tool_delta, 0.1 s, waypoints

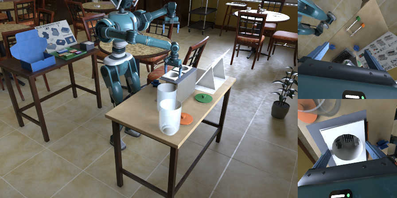R 182 781 1673, -1 100 0, -83 -1 56, 105. L 192 590 2129, 0 100 0, 100 0 3, 110. Base. Camera 1009, 0 51 86, 100 -1 0

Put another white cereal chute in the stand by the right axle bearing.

R500500504500500500490 L500500500500500500500 B500500500
